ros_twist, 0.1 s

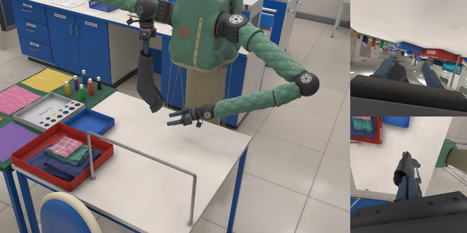R 641 5 486, 1 0 -100, -93 -38 -1, 3. L 593 124 104, 34 -87 -36, 93 37 -1, 69. Base. Camera 2056 918 1242, -74 -39 -56, -49 87 4

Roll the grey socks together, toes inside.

right_twist: {linear: {x: 0.000, y: 0.000, z: 0.000}, angular: {x: 0.00, y: 0.00, z: 0.00}}
right_gripper: {position: 0.000}
left_twist: {linear: {x: 0.000, y: 0.000, z: 0.000}, angular: {x: 0.00, y: 0.00, z: 0.00}}
left_gripper: {position: 0.069}
cmd_vel: {linear: {x: 0.000, y: 0.000}, angular: {z: 0.00}}
